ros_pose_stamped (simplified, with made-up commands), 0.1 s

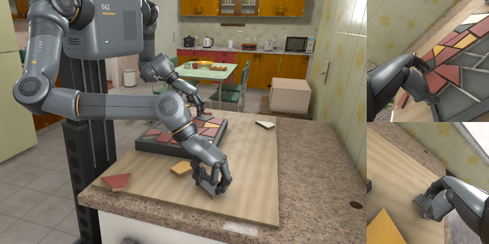R 619 -233 28, 2 0 -100, 100 7 2, 38, tips 17 19 124, 26 72 124, 6 75 125, -13 40 64. L 351 126 68, 9 4 -99, -98 -19 -10, 78, tips 17 1 124, 28 -93 125, 6 -94 125, -13 -40 65. Base. Camera 846 -752 414, -47 80 -36, 86 51 2
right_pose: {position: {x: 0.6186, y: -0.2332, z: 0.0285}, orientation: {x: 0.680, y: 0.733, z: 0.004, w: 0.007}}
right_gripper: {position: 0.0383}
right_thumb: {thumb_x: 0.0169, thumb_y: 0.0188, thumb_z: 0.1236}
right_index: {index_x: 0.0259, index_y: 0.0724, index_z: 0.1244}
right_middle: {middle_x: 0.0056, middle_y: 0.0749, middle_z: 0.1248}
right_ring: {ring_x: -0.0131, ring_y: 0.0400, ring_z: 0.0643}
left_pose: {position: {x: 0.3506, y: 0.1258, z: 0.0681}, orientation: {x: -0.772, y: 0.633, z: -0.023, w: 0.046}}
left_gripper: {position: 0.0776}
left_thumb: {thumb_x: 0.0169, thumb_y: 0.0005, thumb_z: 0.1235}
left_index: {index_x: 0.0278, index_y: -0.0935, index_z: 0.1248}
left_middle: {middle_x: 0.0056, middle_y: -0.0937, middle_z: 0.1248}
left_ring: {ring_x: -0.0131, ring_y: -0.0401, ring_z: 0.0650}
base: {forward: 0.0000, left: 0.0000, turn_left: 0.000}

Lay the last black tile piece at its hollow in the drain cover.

right_pose: {position: {x: 0.6187, y: -0.2333, z: 0.0358}, orientation: {x: 0.681, y: 0.733, z: 0.004, w: 0.007}}
right_gripper: {position: 0.0233}
right_thumb: {thumb_x: 0.0178, thumb_y: 0.0325, thumb_z: 0.1211}
right_index: {index_x: 0.0259, index_y: 0.0666, index_z: 0.1233}
right_middle: {middle_x: 0.0056, middle_y: 0.0668, middle_z: 0.1228}
right_ring: {ring_x: -0.0131, ring_y: 0.0400, ring_z: 0.0615}
left_pose: {position: {x: 0.3511, y: 0.1259, z: 0.0747}, orientation: {x: -0.771, y: 0.635, z: -0.023, w: 0.046}}
left_gripper: {position: 0.0780}
left_thumb: {thumb_x: 0.0171, thumb_y: 0.0005, thumb_z: 0.1235}
left_index: {index_x: 0.0282, index_y: -0.0937, index_z: 0.1248}
left_middle: {middle_x: 0.0056, middle_y: -0.0939, middle_z: 0.1248}
left_ring: {ring_x: -0.0132, ring_y: -0.0402, ring_z: 0.0663}
